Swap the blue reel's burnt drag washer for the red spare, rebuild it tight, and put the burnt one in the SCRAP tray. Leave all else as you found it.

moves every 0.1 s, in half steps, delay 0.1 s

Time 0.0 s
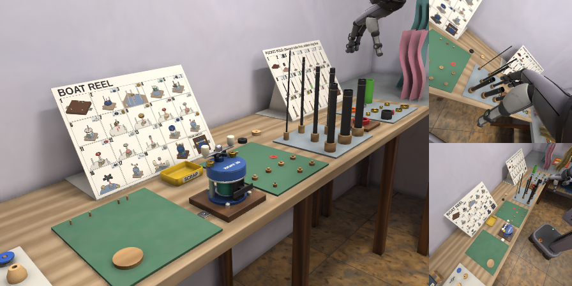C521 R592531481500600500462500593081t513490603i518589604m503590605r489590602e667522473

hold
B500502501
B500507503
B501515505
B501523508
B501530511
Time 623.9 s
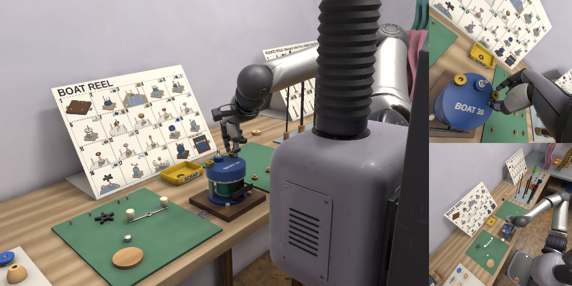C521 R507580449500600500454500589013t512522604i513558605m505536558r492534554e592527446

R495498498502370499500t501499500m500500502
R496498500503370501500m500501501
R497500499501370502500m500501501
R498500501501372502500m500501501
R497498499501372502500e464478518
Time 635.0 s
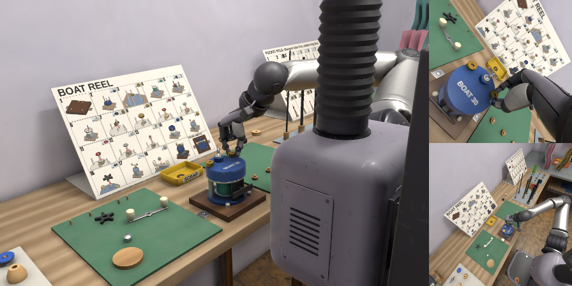C521 R507581449500600500424500565006t512526604i513551605m505538552r491536547e600538446

R496498497
hold
hold
R498498496502514499500e491496505
R499500498502526499500
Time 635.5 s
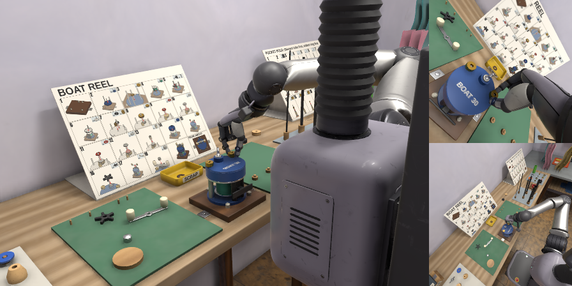C521 R507580449500600500425500567006t512526604i513551605m505538552r491536546e600537446

R498500496500536500500
R498498496500538500500
R498498496500528500500
hold
hold
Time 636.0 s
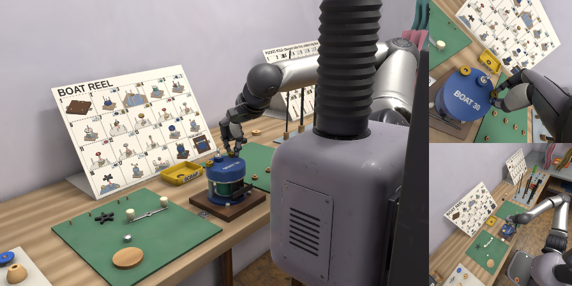C521 R507580449500600500443500582006t512526604i513551605m505538552r491536546e596532447

hold
hold
R497500499500514500500
R499500498500528500500
R498498496500538500500
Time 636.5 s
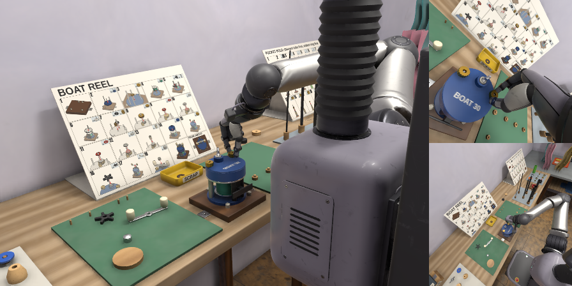C521 R508581449500600500447500585006t512526604i513551605m505538552r491536546e595531447

R498498496500538500500
R496498497500526500500
hold
Rt505512496i501490497
Rt503508498i500495498
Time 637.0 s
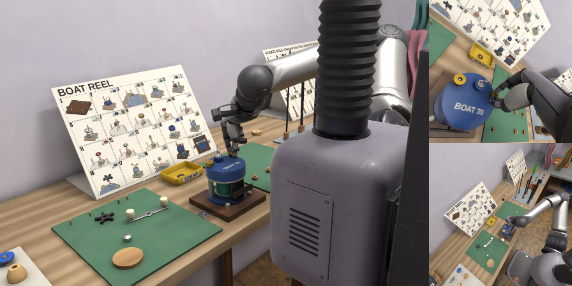C521 R507580449500600500464500593006t513526604i513551605m505538552r491536546e589525446

Rt502506498m500500501r500500501
R499500498502504499500r500499501
R500500500500514500500i501495499m500499502r500499502
R500500500499528498500
R499498498499536498500
R499498498502538499500
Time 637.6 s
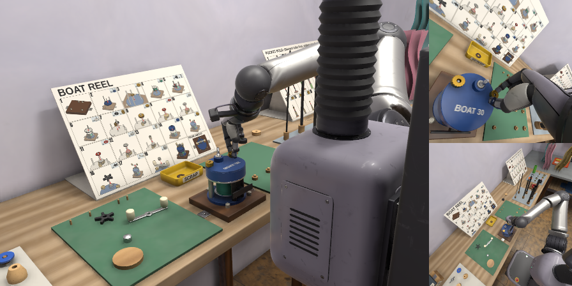C521 R508581449500600500471500596006t513526604i513552605m505537554r491535548e587523446

R499498498500526500500
R499498498500514500500
Rt503508498i501493498
R497500499t503509498i501492498m500500499r500500499
Rr500501499
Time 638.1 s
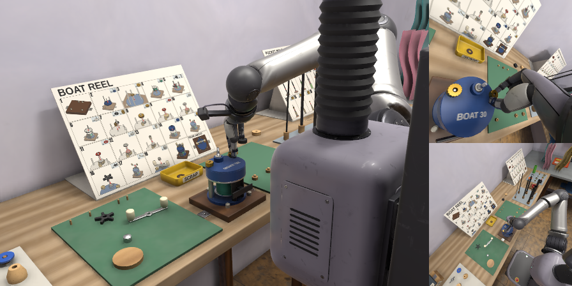C521 R508580449500600500489500599006t513526604i513552605m505537554r491535549e582519446

Rt502507498i500494498
Rt501502499i500498499r500500501
Rt500499500i500501500m500500501
Rt500498500i500503500
Rt500497500i500504500
Rt501497500
hold
R499498498t501499500i500502500m500499504r500499503
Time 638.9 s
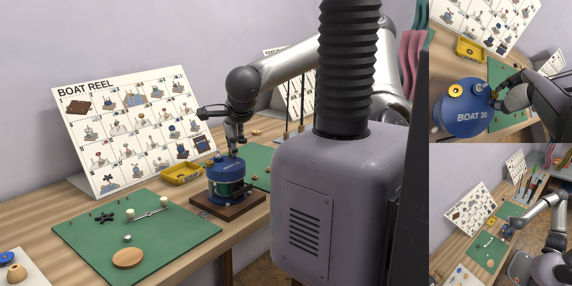C521 R507581449500600500489500599012t512522604i513556605m506537554r491536549e581519446

R499498498500494500500i500501500m500500505r500499504
R499498498500464500500m500500505r500499505
R499500498500430500500m500500504e572560509
R499500498500404500500r501499503
R499500498500394500500
